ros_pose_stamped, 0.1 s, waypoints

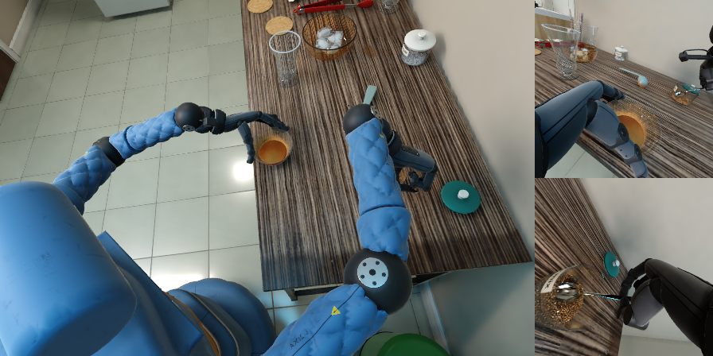R 714 -283 79, -32 -40 -86, 66 -75 10, 0, tips 17 35 107, 24 52 109, 6 44 65, -13 42 58. L 640 82 49, 0 -77 -64, -100 0 -1, 96, tips 18 29 112, 29 -106 123, 6 -105 125, -17 -101 121. Camera 345 -272 741, 27 37 -89, 64 -76 -13
right_pose: {position: {x: 0.7141, y: -0.2827, z: 0.0793}, orientation: {x: 0.906, y: 0.327, z: -0.229, w: 0.139}}
right_gripper: {position: 0.0000}
right_thumb: {thumb_x: 0.0170, thumb_y: 0.0352, thumb_z: 0.1074}
right_index: {index_x: 0.0243, index_y: 0.0516, index_z: 0.1086}
right_middle: {middle_x: 0.0056, middle_y: 0.0445, middle_z: 0.0652}
right_ring: {ring_x: -0.0135, ring_y: 0.0423, ring_z: 0.0580}
left_pose: {position: {x: 0.6398, y: 0.0818, z: 0.0485}, orientation: {x: 0.638, y: -0.641, z: 0.303, w: 0.299}}
left_gripper: {position: 0.0960}
left_thumb: {thumb_x: 0.0181, thumb_y: 0.0290, thumb_z: 0.1116}
left_index: {index_x: 0.0291, index_y: -0.1064, index_z: 0.1233}
left_middle: {middle_x: 0.0056, middle_y: -0.1054, middle_z: 0.1247}
left_ring: {ring_x: -0.0174, ring_y: -0.1008, ring_z: 0.1212}

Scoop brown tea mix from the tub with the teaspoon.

right_pose: {position: {x: 0.7157, y: -0.2787, z: 0.0721}, orientation: {x: 0.915, y: 0.333, z: -0.200, w: 0.105}}
right_thumb: {thumb_x: 0.0196, thumb_y: 0.0393, thumb_z: 0.1054}
right_index: {index_x: 0.0243, index_y: 0.0492, index_z: 0.1077}
right_middle: {middle_x: 0.0056, middle_y: 0.0435, middle_z: 0.0650}
right_ring: {ring_x: -0.0133, ring_y: 0.0414, ring_z: 0.0579}
left_pose: {position: {x: 0.6395, y: 0.0811, z: 0.0455}, orientation: {x: 0.639, y: -0.641, z: 0.303, w: 0.299}}
left_thumb: {thumb_x: 0.0166, thumb_y: 0.0247, thumb_z: 0.1141}
left_index: {index_x: 0.0293, index_y: -0.1019, index_z: 0.1247}
left_middle: {middle_x: 0.0056, middle_y: -0.1062, middle_z: 0.1238}
left_ring: {ring_x: -0.0176, ring_y: -0.1014, ring_z: 0.1213}
